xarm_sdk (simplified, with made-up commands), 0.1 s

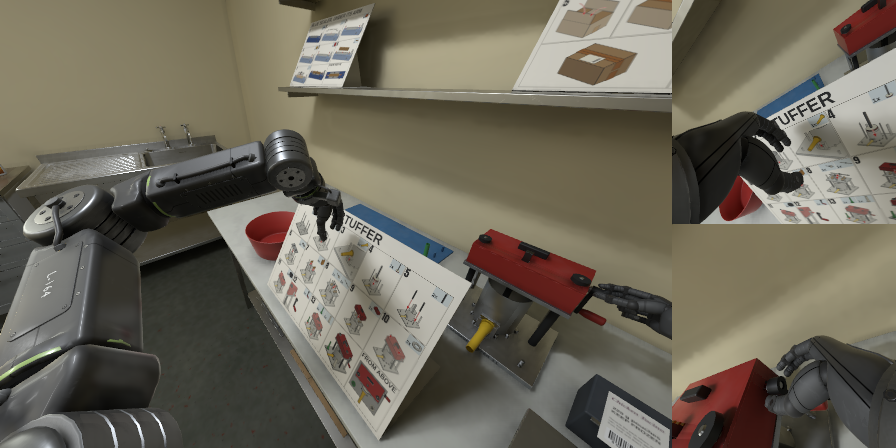R 726 -286 208, 39 87 -29, 87 -45 -21, 34, tips 13 16 104, 20 62 105, 6 63 105, -9 34 55, -18 32 50. L 492 269 323, -1 0 -100, -100 0 1, 36, tips 13 -15 104, 20 -64 106, 5 -64 105, -8 -34 55, -18 -33 50. Base. Head 30 31. Camera 132 45 600, 74 43 -52, 50 -87 0
right.set_servo_cartesian([726.3, -286.3, 207.9, -144.1, -68.9, 28.3])
right.set_gripper_position(360)
right.move_thumb(12.7, 15.9, 104.3)
right.move_index(20.1, 62.5, 105.4)
right.move_middle(5.5, 62.9, 105.1)
right.move_ring(-8.6, 34.0, 55.3)
right.move_little(-17.9, 32.4, 49.6)
left.set_servo_cartesian([492.4, 268.8, 322.5, 179.6, 0.0, -89.9])
left.set_gripper_position(384)
left.move_thumb(13.2, -14.8, 104.2)
left.move_index(19.8, -63.7, 105.7)
left.move_middle(5.1, -63.9, 105.1)
left.move_ring(-8.3, -34.0, 55.4)
left.move_little(-18.1, -32.9, 50.0)
base.move(0.0, 0.0, 0.0)
head.move(29.9, 31.4)

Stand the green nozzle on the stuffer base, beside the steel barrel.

right.set_servo_cartesian([709.8, -325.4, 208.0, -144.1, -68.9, 28.3])
right.set_gripper_position(359)
right.move_thumb(12.5, 16.0, 104.3)
right.move_middle(5.6, 62.9, 105.0)
right.move_ring(-8.7, 33.9, 54.9)
right.move_little(-17.9, 33.2, 50.3)
left.set_servo_cartesian([492.1, 268.8, 322.7, 179.7, 0.0, -89.9])
left.set_gripper_position(385)
left.move_thumb(12.9, -14.5, 104.2)
left.move_index(19.7, -63.8, 105.2)
left.move_middle(5.3, -64.1, 105.0)
left.move_ring(-8.4, -33.7, 54.8)
left.move_little(-17.9, -32.9, 50.1)
head.move(29.8, 31.4)
